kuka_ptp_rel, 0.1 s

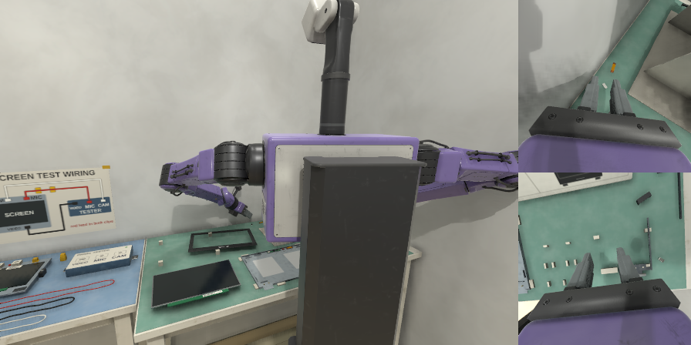R joints 91 93 52 137 31 52 25, 374 -293 74, 40 16 -90, 36 -93 0, 44. L joints 69 50 81 79 115 22 -54, 639 204 66, 52 -56 -65, -73 -68 1, 24. Torso joints 819. Base. Camera -531 214 538, 98 -6 -21, -6 -100 1

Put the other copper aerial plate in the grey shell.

R: PTP_REL {A1 -2.41, A2 2.54, A3 2.74, A4 -1.44, A5 4.46, A6 -1.70, A7 -5.58}
L: PTP_REL {A1 -0.20, A2 -2.76, A3 -0.25, A4 -2.34, A5 -0.10, A6 -0.48, A7 0.86}
